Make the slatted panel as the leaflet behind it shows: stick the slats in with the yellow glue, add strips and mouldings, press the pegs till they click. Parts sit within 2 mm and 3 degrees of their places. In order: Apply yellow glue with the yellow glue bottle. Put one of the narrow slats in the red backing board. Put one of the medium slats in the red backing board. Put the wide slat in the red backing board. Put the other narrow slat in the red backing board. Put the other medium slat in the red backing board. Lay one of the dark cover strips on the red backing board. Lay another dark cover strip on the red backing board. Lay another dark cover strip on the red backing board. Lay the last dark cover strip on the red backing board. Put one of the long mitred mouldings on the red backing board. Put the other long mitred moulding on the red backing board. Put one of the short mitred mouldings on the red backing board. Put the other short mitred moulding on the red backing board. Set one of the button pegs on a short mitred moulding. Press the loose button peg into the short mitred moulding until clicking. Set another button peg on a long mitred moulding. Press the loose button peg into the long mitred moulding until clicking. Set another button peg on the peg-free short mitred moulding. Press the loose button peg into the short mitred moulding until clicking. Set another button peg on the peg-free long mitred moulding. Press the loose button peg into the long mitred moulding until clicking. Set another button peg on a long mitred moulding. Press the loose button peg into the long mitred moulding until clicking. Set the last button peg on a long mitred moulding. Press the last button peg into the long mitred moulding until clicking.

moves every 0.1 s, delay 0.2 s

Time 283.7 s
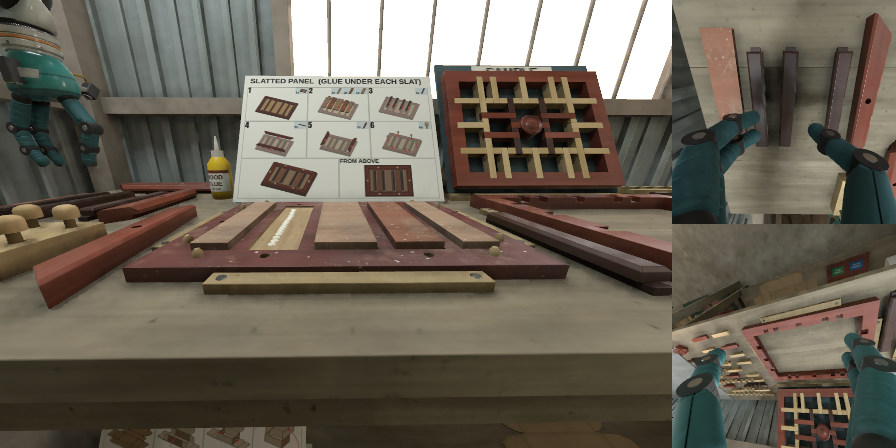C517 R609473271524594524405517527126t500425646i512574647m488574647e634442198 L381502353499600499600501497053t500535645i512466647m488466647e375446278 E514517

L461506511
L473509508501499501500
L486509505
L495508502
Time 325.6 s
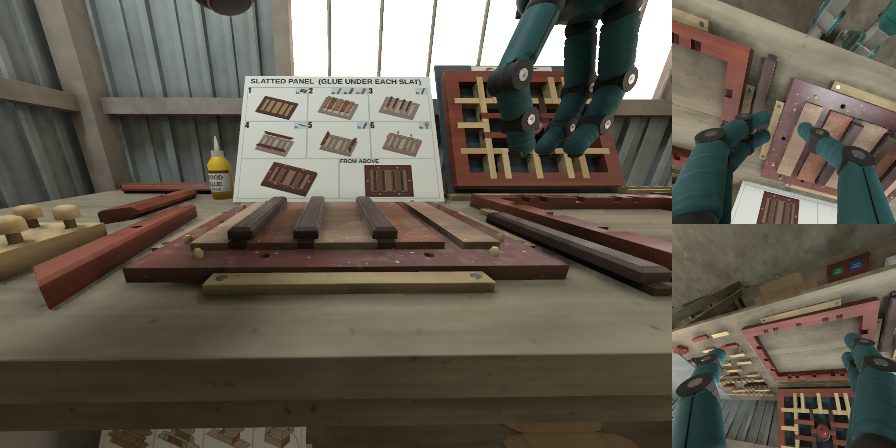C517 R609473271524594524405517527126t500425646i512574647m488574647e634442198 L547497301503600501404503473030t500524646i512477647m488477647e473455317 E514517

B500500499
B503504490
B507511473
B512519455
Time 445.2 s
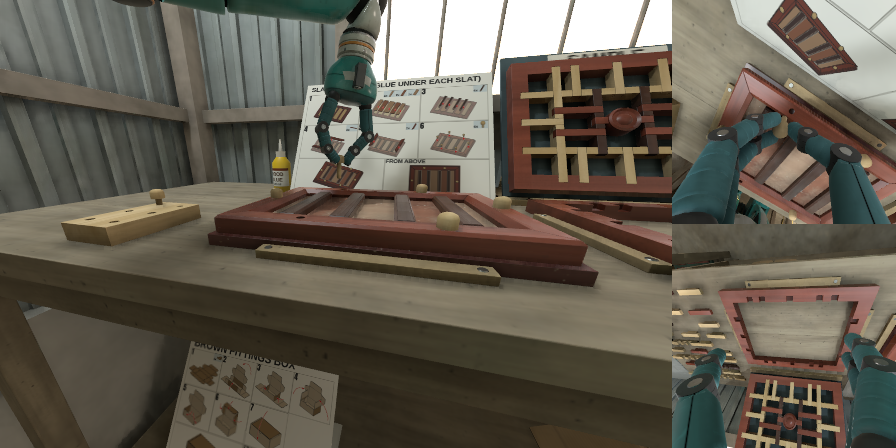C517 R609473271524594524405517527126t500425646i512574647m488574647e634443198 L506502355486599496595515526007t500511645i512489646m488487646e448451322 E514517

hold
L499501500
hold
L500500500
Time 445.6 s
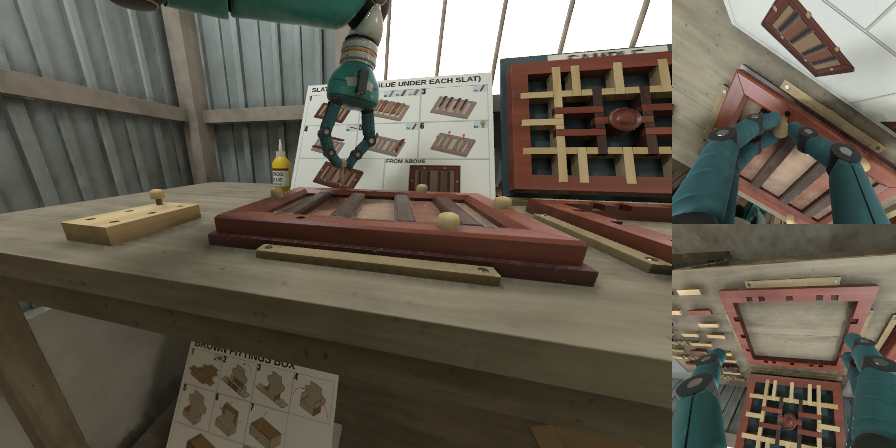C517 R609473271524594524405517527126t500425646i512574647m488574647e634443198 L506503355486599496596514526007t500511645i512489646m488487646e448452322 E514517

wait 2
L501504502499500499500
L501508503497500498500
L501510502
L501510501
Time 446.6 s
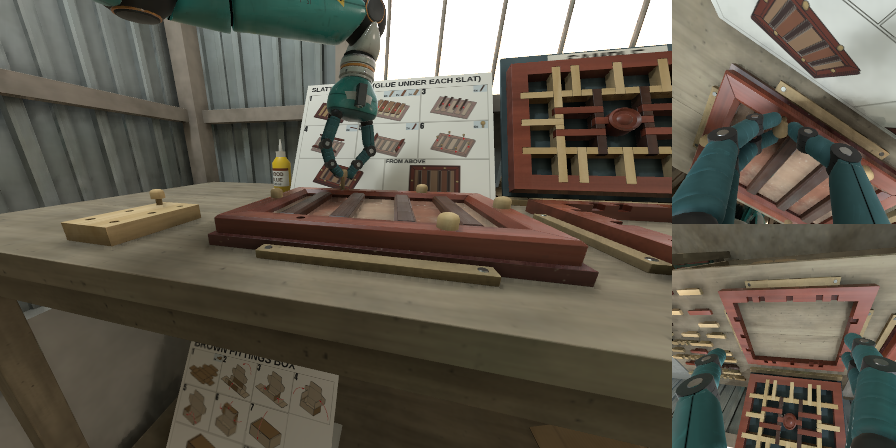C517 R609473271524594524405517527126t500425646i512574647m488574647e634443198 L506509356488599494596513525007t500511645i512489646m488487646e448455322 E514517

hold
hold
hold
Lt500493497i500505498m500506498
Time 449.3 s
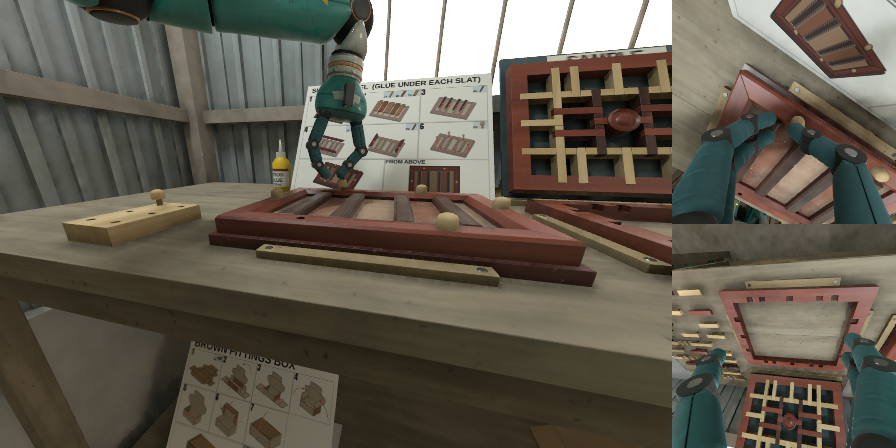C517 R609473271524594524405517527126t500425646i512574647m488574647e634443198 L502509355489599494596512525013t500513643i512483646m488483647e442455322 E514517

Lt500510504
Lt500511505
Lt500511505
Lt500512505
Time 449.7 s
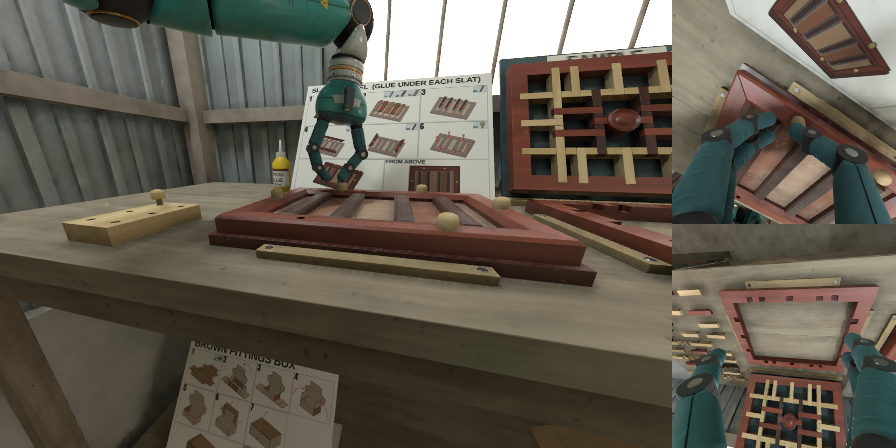C517 R609473271524594524405517527126t500425646i512574647m488574647e634443198 L502509355489599494596512526014t500514643i512483646m488483647e442455322 E514517

Lt500513505
L498504500t500517504i500497500m500497500
L496494500t500518504
L485484496t500517503i500497500e487488498
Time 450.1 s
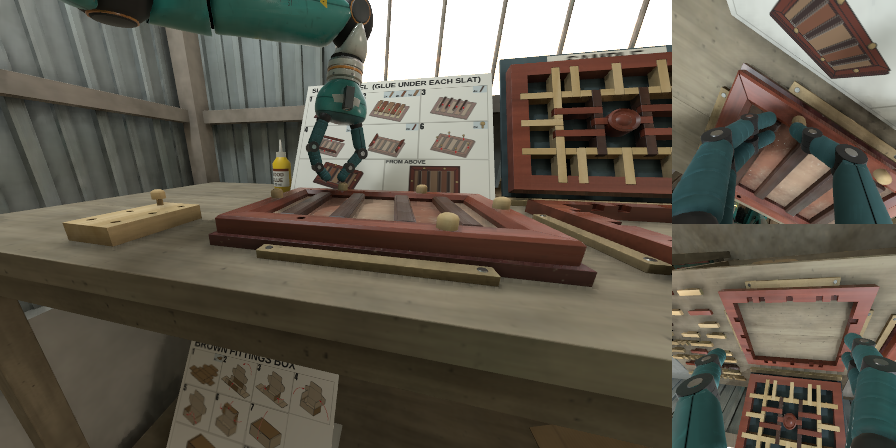C517 R609473271524594524405517527126t500425646i512574647m488574647e634443198 L501509354489599494596512526017t500517645i512483646m488482647e442455322 E514517

L467477489t500507501e465483493
L450477484t500493498
L443484482501500500500t500490498
L441491482t500491498
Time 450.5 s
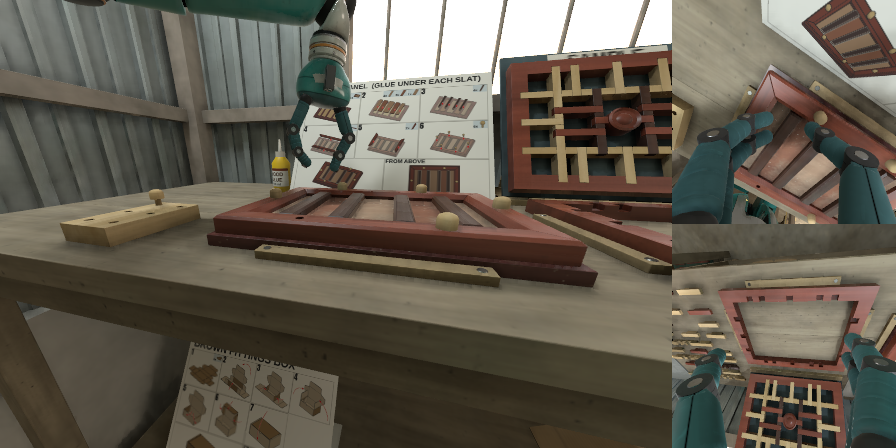C517 R609473271524594524405517527126t500425646i512574647m488574647e634443198 L488501350488599494596513525033t500530648i512480646m488480647e428450320 E514517

L441494482500500501500
L441495481
L441496481500501501500
L443499482
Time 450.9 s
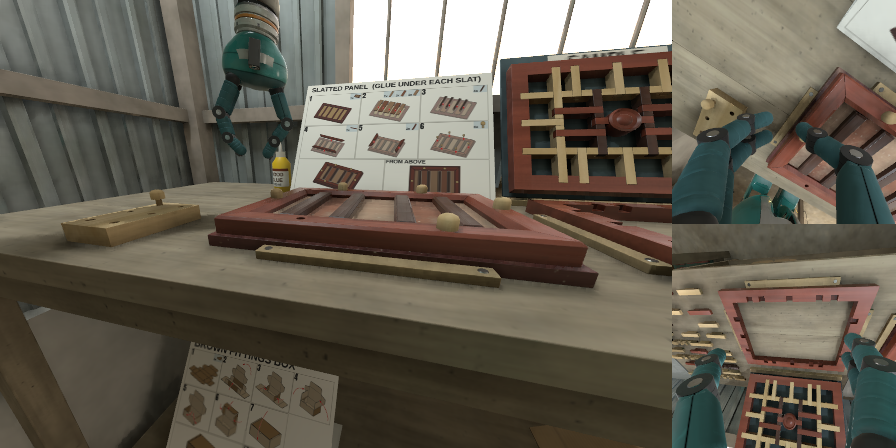C517 R609473271524594524405517527126t500425646i512574647m488574647e634443198 L463498343488599496596513526024t500521646i512480646m488480647e404448310 E514517

L447502483500500501500
L456505486
L468509490500500501500
L481510494
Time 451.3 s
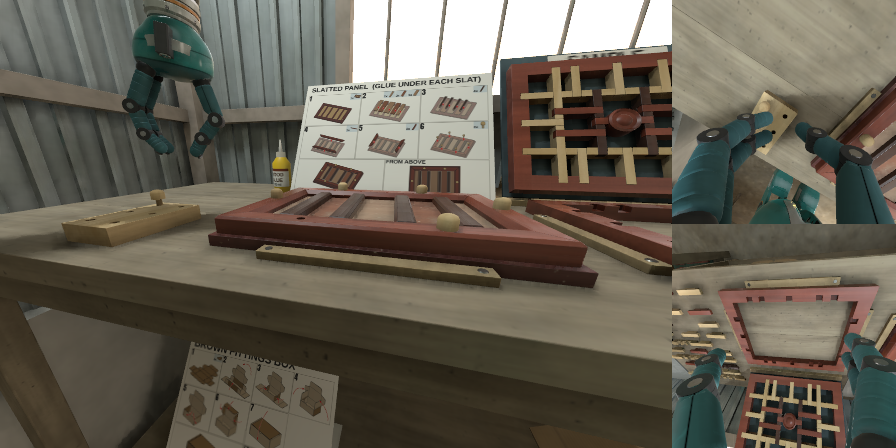C517 R609473271524594524405517527126t500425646i512574647m488574647e634443198 L440498336487599496596513525024t500521646i512480646m488480647e386447295 E514517

L492510498
L498508500
L500505500
L500502500
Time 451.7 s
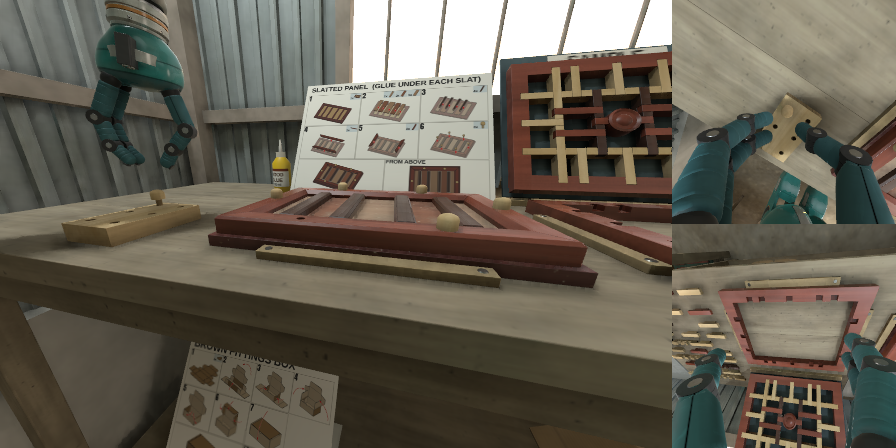C517 R609473271524594524405517527126t500425646i512574647m488574647e634443198 L435502334487599497596514525024t500521646i512480646m488480647e383448291 E514517

L500501500
hold
hold
L500509501
L500518502
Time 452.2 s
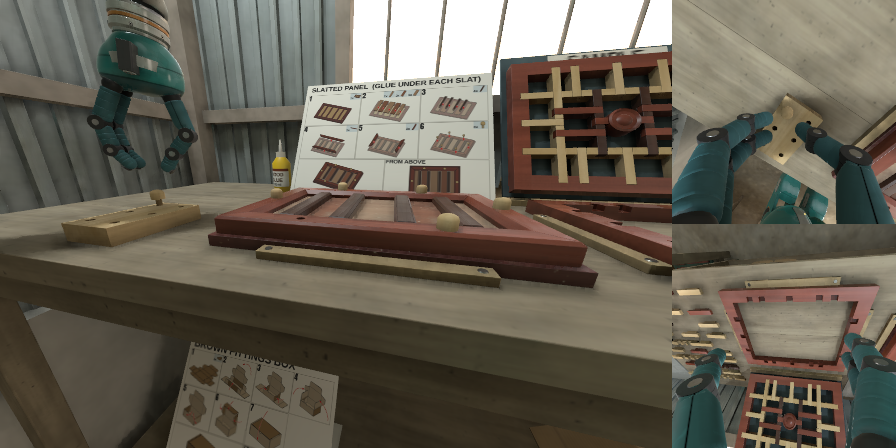C517 R609473271524594524405517527126t500425646i512574647m488574647e634443198 L435503334487599496596514525024t500521646i512480646m488480647e383448291 E514517

L500521502
L500519502
L500515501
L500509500e500497499
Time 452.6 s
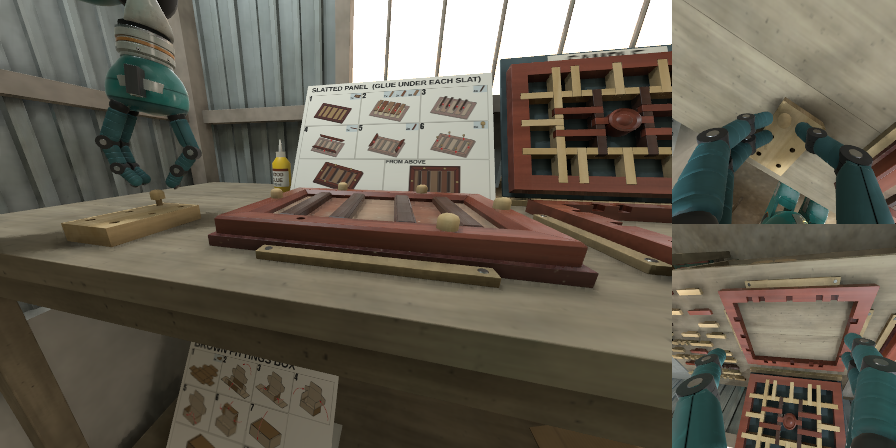C517 R609473271524594524405517527126t500425646i512574647m488574647e634443198 L435511335487599496596514525024t500521646i512480646m488480647e383450292 E514517

L500505500e500497499
L500502500
L500502500
hold
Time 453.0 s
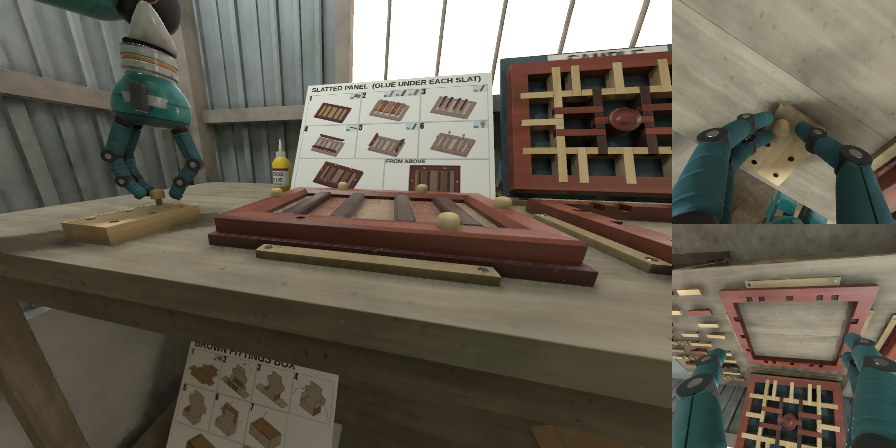C517 R609473271524594524405517527126t500425646i512574647m488574647e634443198 L435513335487599496596514525024t500521646i512480646m488480647e383449292 E514517

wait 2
Lt500495500i500504500m500505500
hold
Lt500495500i500504500m500505500
Lt500495500i500505500m500505500
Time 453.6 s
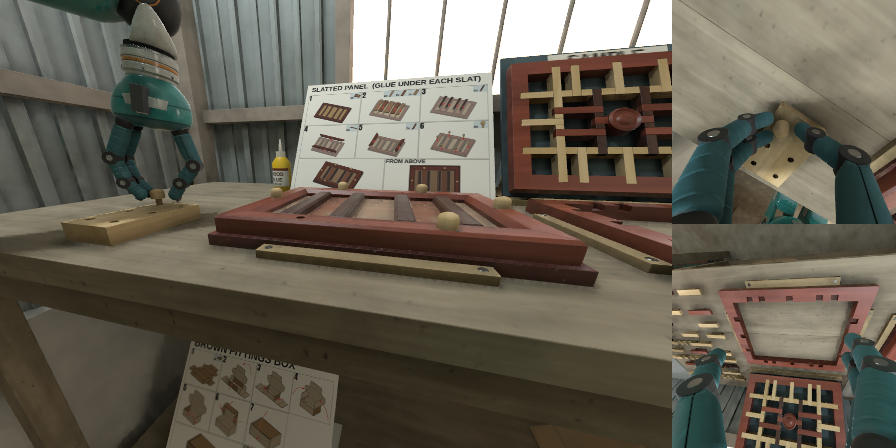C517 R609473271524594524405517527126t500425646i512574647m488574647e634443198 L435514335487599496596514525018t500518646i512482646m488483647e383449292 E514517

Lt500495500m500505500
Lt500495500i500505500m500505500
Lt500500499i500505500m500500499
Lt500496498i500502499m500503498
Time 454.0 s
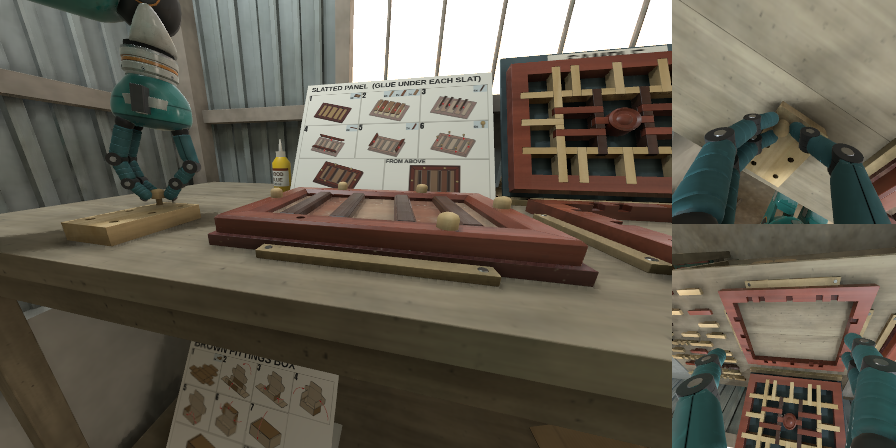C517 R609473271524594524405517527126t500425646i512574647m488574647e634443198 L435514335487599496596514525010t500514646i512487647m488486647e383449292 E514517

Lt500490496i500505498m500508497
Lt500487495i500506497m500510497
Li500507497m500509497
hold
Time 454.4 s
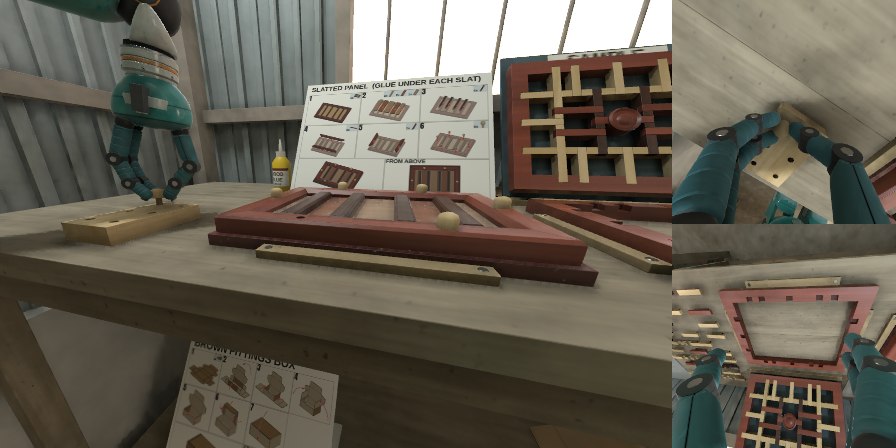C517 R609473271524594524405517527126t500425646i512574647m488574647e634443198 L435514335487599496596514525008t500512645i512488646m488487647e383449292 E514517

hold
L500488500
L502476499
L514469493
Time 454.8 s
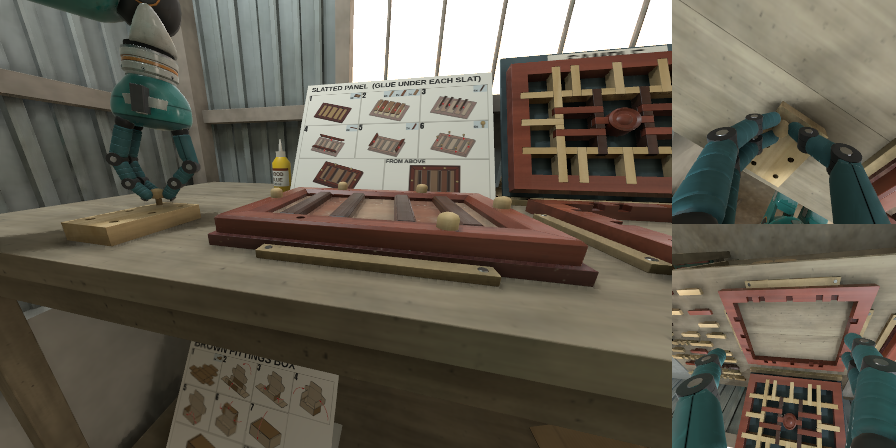C517 R609473271524594524405517527126t500425646i512574647m488574647e634443198 L435512335487599496596514525008t500512645i512488646m488487647e383449292 E514517

L529468486
L543476480
L551487476i500507497m500510496
L555495473e532495528
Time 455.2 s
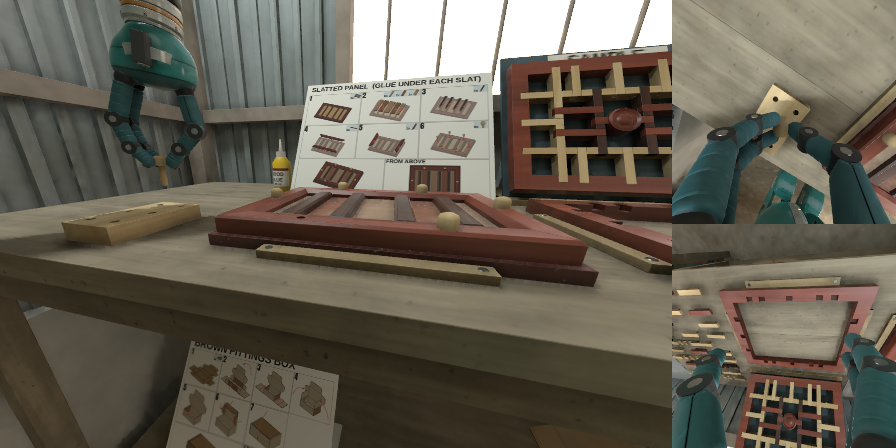C517 R609473271524594524405517527126t500425646i512574647m488574647e634443198 L446499330487599497596514525008t500512645i512488646m488487647e388447296 E514517

L556499473m500509497e537496529
L557501473e542496529
L556502473e546497527
L552503475e546498523
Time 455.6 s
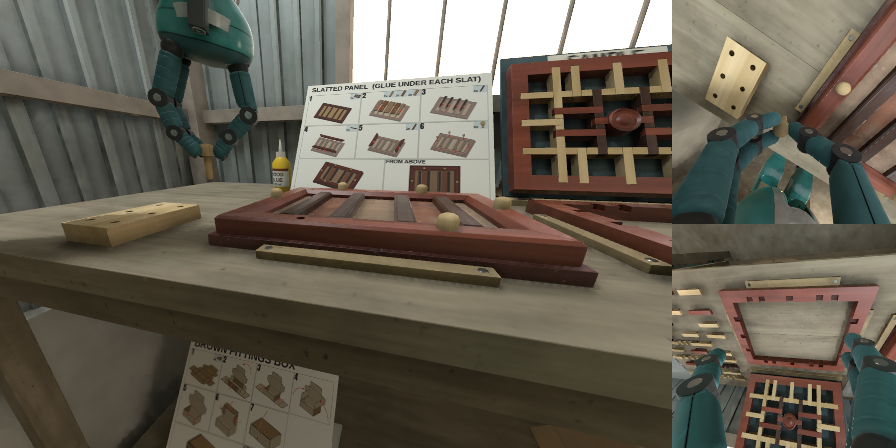C517 R609473271524594524405517527126t500425646i512574647m488574647e634443198 L470498318486599497596514525007t500512645i512488646m488487647e404445309 E514517

L546505478e543501519
L536506483e535500513
L526508487
L515508492
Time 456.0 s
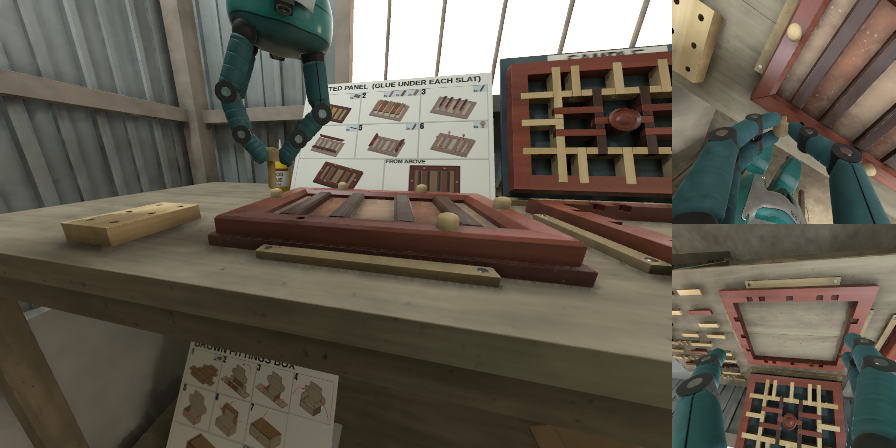C517 R609474271524594524405517527126t500425646i512574647m488574647e634443198 L490500308486599497596515525007t500512645i512488646m488487647e423445317 E514517

L507507497
L502505499500500499500
L501503500
hold
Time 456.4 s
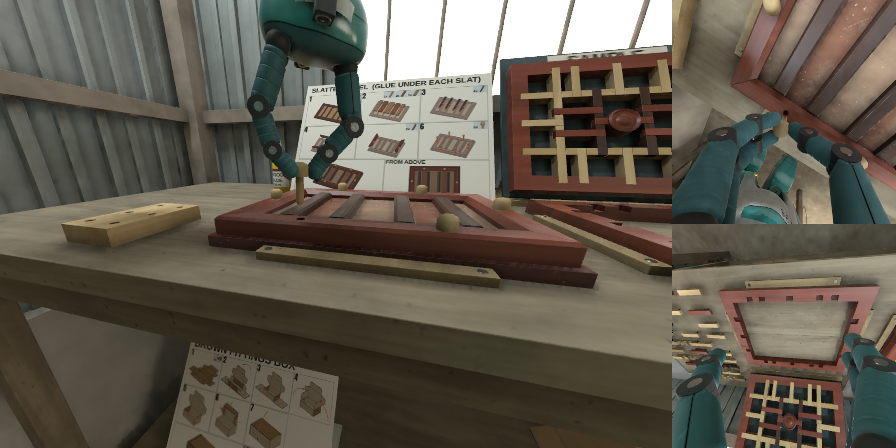C517 R609474271524594524405517527126t500425646i512574647m488574647e634443198 L494503306486599497596514525007t500512645i512488646m488487647e427446318 E514517

hold
hold
L498504501499500499500
L497508502499500498500
L498510501
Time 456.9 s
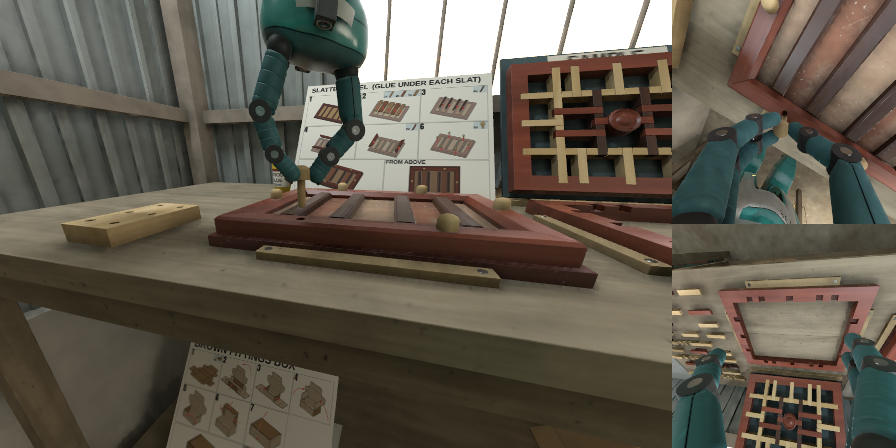C517 R609474271524594524405517527126t500425646i512574647m488574647e634443198 L494504306487599496596514525007t500512645i512488646m488487647e427447318 E514517

L499511500
L501511500
L501511500
L500508500
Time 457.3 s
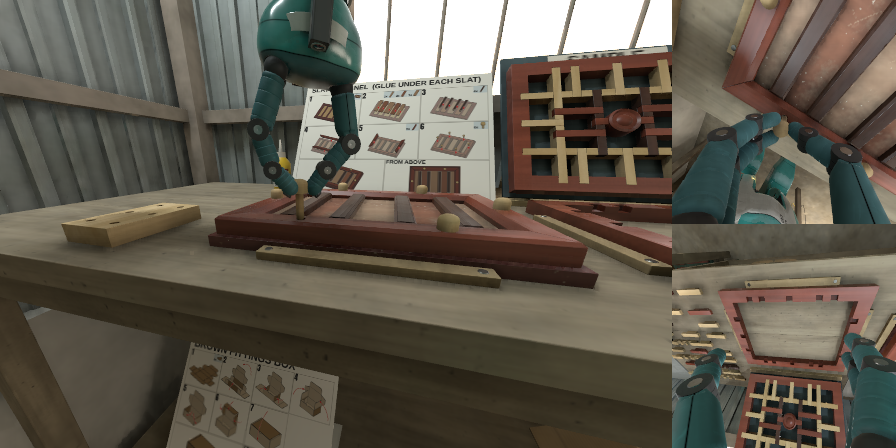C517 R609474271524594524405517527126t500425646i512574647m488574647e634443198 L493508306488599496596512525007t500512645i512488646m488487647e425449319 E514517

L499506500m500510496
Lt500488495i500508497m500511496
Lt500486494i500509496m500512495
Li500510496m500513495
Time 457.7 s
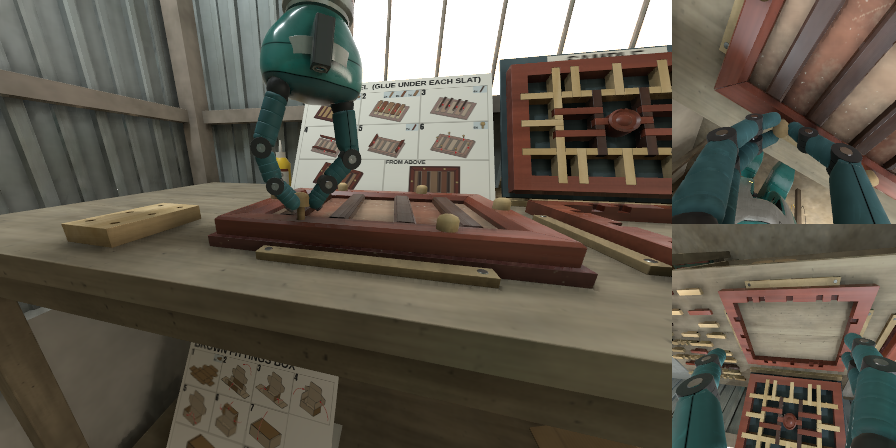C517 R609474271524594524405517527126t500425646i512574647m488574647e634443198 L493511306489599496596512525007t500512645i512488646m488487647e426451319 E514517

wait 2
Lt500493497i500505498m500507498
Lt500499500i500501500m500500501
Lt500501500i500498500m500499500
Lt500503500i500497500m500497500
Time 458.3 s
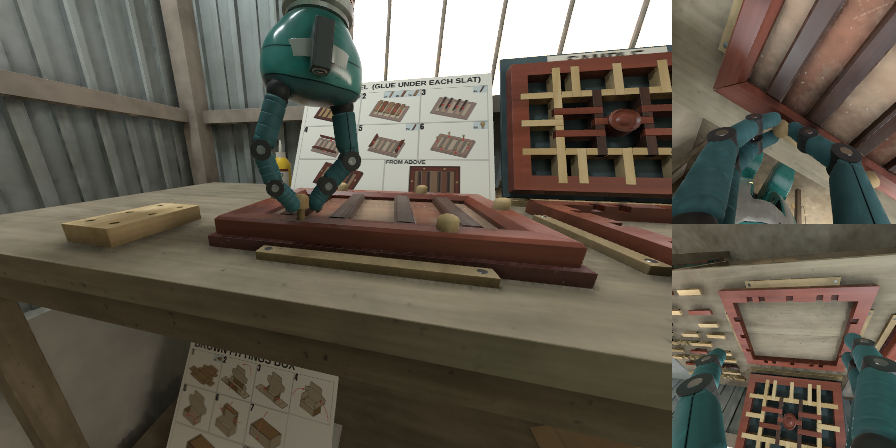C517 R609474271524594524405517527126t500425646i512574647m488574647e634443198 L494511306489599496596512525008t500512645i512488646m488487647e426451319 E514517

Lt500503499i500496499m500497499
Lt500503500i500497500
Li500499500
Lt500502500
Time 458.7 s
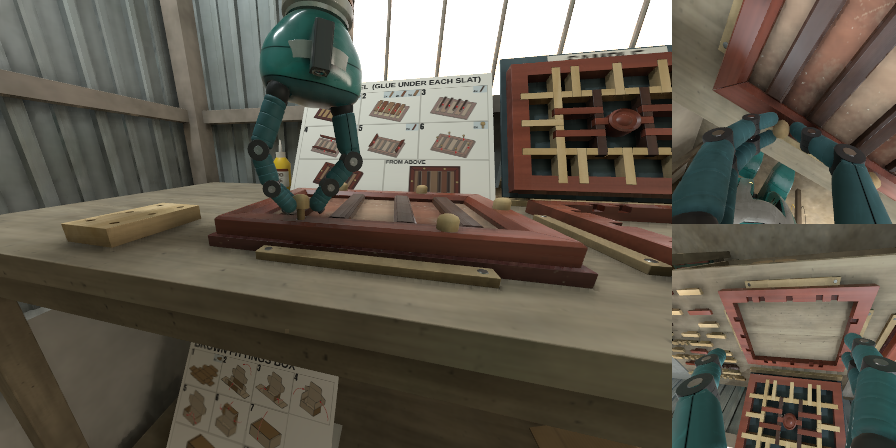C517 R609474271524594524405517527126t500425646i512574647m488574647e634443198 L493511306488599496596512525016t500516645i512484646m488483646e426451319 E514517

Li500500501
Lt500501500i500499501
L499494500
L498483500
L494482498
L487490496
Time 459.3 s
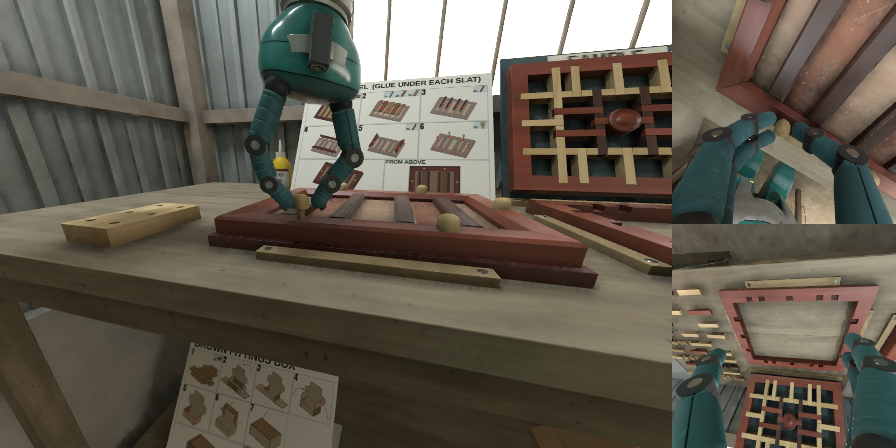C517 R609474271524594524405517527126t500425646i512574647m488574647e634443198 L493508306488599496596512525017t500518645i512484647m488483646e425449319 E514517

L486499496
L492502498
L498505500
L501509500
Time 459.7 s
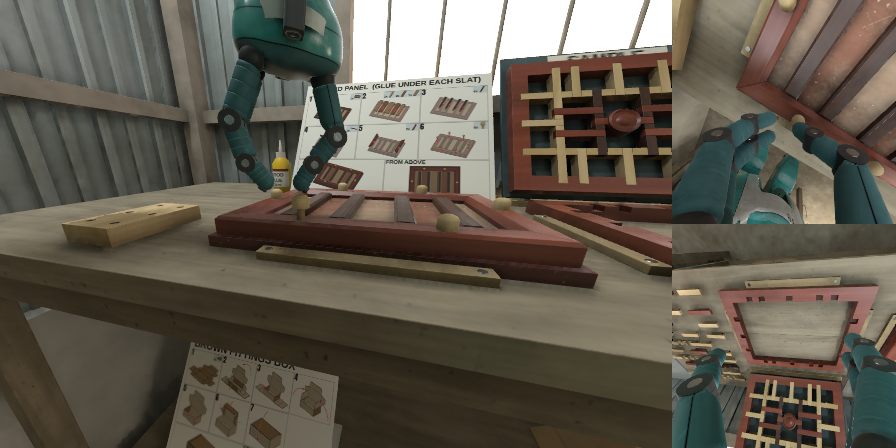C517 R609474271524594524405517527126t500425646i512574647m488574647e634443198 L488506305489599496596512525017t500518645i512483647m488483646e420448317 E514517

L500512500
L499514500t500503501
L499515500t500506503e501503501
L499514500t500507503
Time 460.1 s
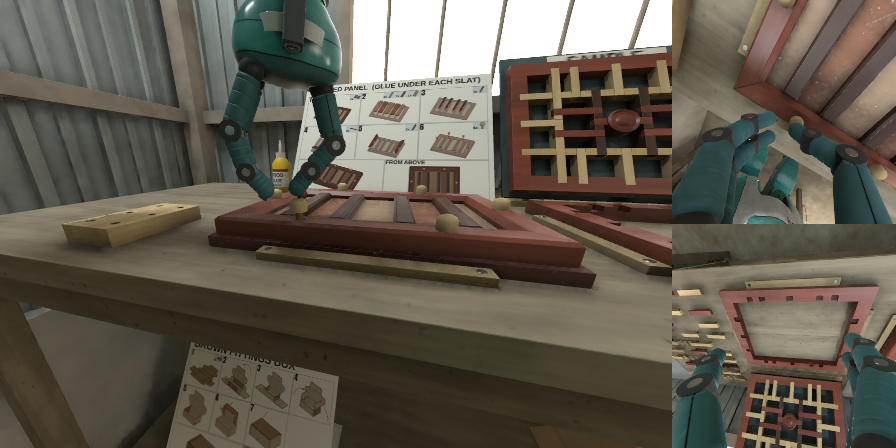C517 R609474271524594524405517527126t500425646i512574647m488574647e634443198 L489508305489599496596511525013t500513643i512484647m488483646e420450318 E514517

Lt500508504
L498509500t500510505
Lt500511505
Lt500513505
Lt500514506
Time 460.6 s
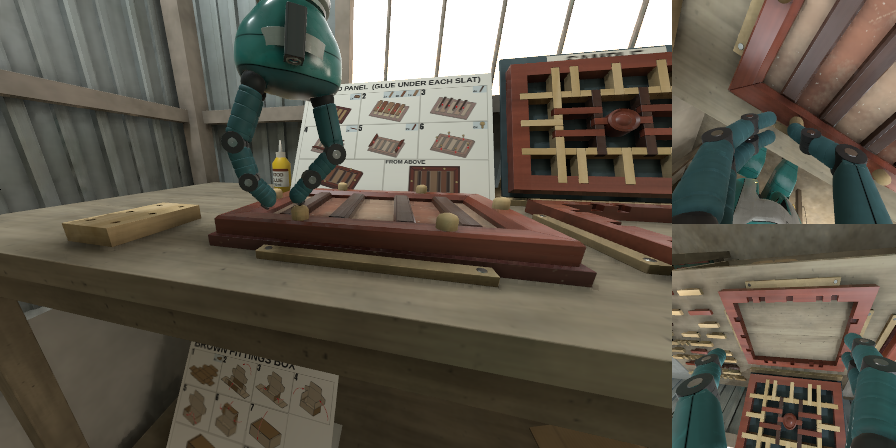C517 R609473271524594524405517527126t500425646i512574647m488574647e634443198 L489510305490599496596511525012t500513643i512483647m488483646e420449318 E514517

Lt500515506
L498510500t500516506
L498507500t500516506
L498494499t500517506
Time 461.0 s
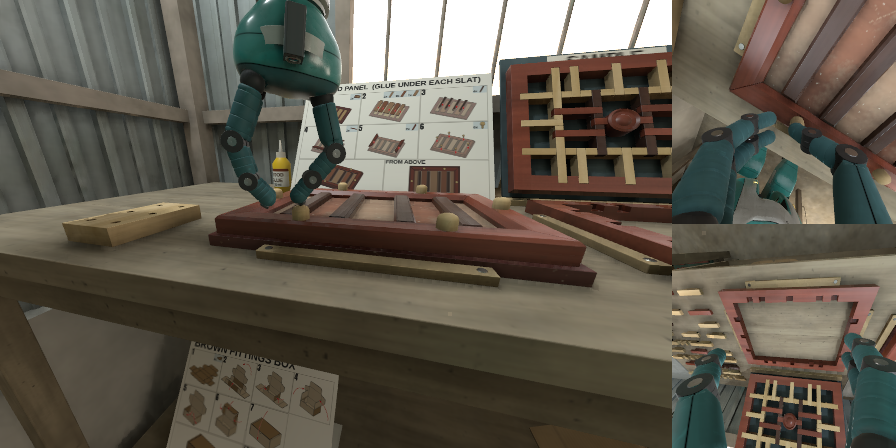C517 R609473271524594524405517527126t500425646i512574647m488574647e634443198 L489509305490599496596511525013t500514644i512483647m488483646e420449318 E514517

L498477498t500517505
L499453494t500508502
L498439489t500493498
L498447488t500489497
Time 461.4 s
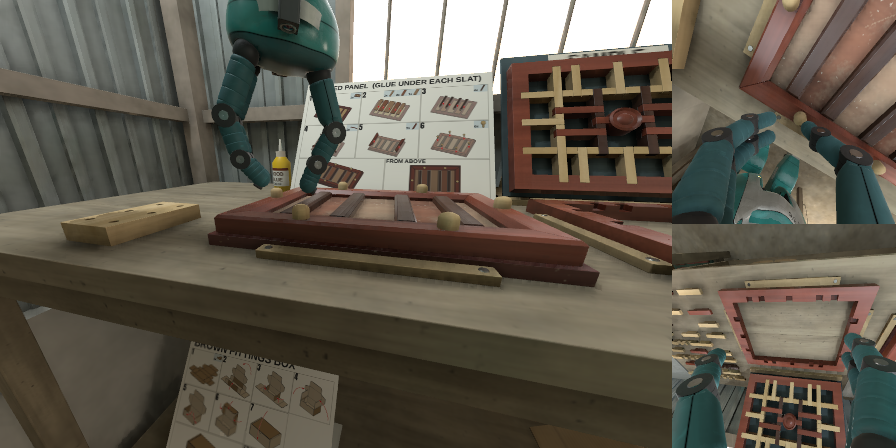C517 R609473271524594524405517527126t500425646i512574647m488574647e634443198 L488499304489599496596512525029t500530649i512483647m488483646e420444316 E514517

L498462491t500491497e501480493
L499481496t500495498e501487495
L499494499
hold
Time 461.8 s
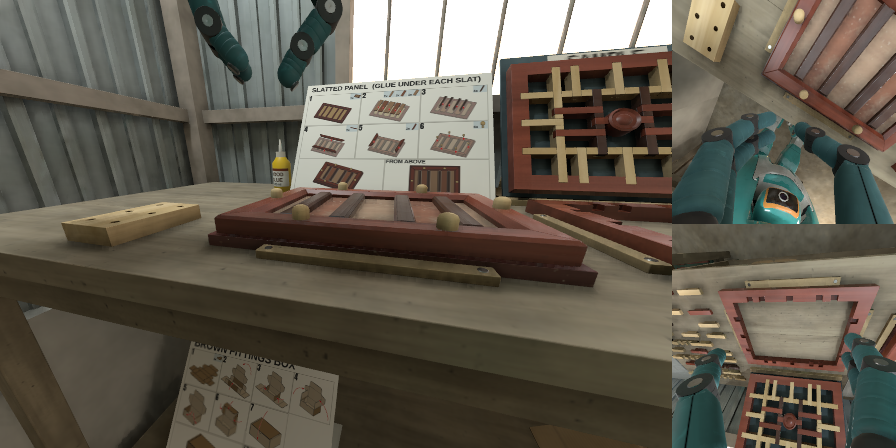C517 R609473271524594524405517527126t500425646i512574647m488574647e634443198 L487482300489599496596512525019t500519646i512483647m488483646e420435313 E514517

hold
hold
hold
hold
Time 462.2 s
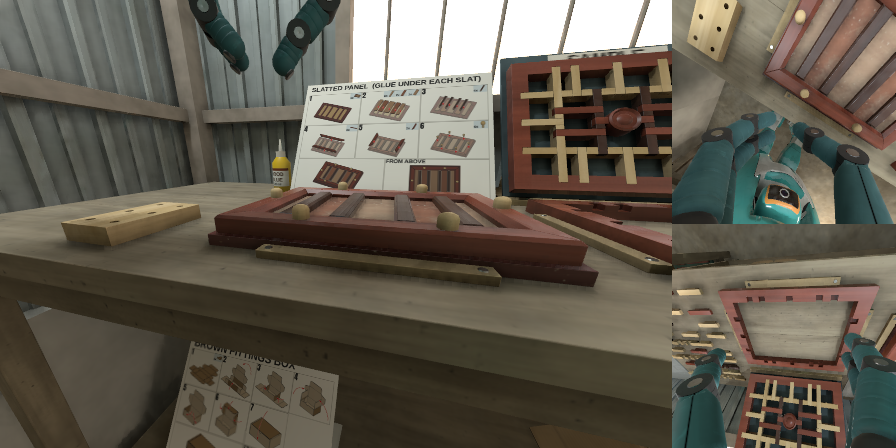C517 R609473271524594524405517527126t500425646i512574647m488574647e634443198 L487482300488599496596512525018t500518646i512483647m488483646e420435313 E514517

hold
hold
hold
hold
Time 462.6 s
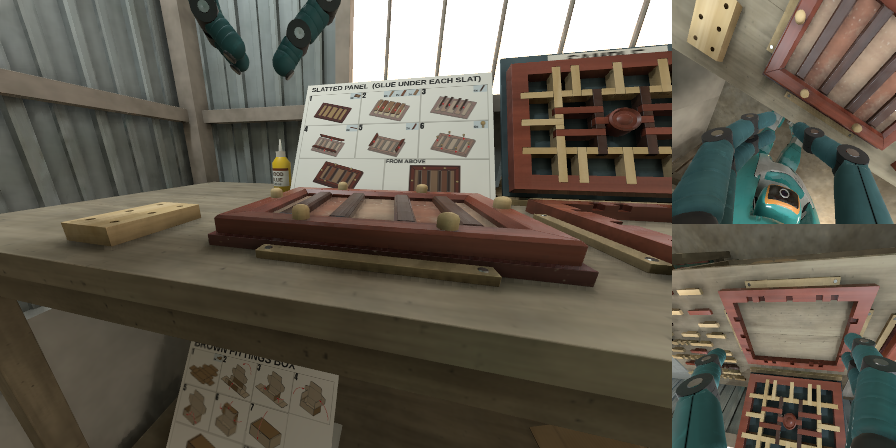C517 R609473271524594524405517527126t500425646i512574647m488574647e634443198 L487482300488599496596512525018t500518646i512483647m488483646e420435313 E514517

done
